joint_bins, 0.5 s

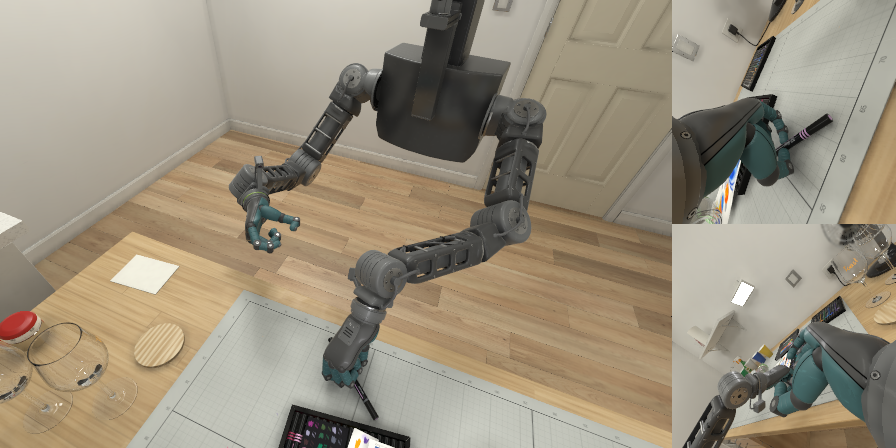R joints 34 17 -12 89 82 -51 37, 651 -74 172, -3 99 -10, 100 4 3, 26, tips 16 18 107, 17 75 108, 6 44 74, -10 40 66. L joints 65 12 -52 56 25 -66 9, 767 142 3, 13 33 -94, -94 34 -1, 0, tips 17 -33 106, 23 -53 107, 6 -44 69, -10 -41 61. Torso joints 159. Base. Camera 1024 237 653, -65 -36 -67, -51 86 3

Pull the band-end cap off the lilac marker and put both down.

128 128 128 128 128 128 128 69 128 128 128 128 128 128 128 128 128 128 128 128 128 128 128 128 128 128 127 0 129 127 128 128 129 128 128 128 125 128 127 125 128 128 128 128
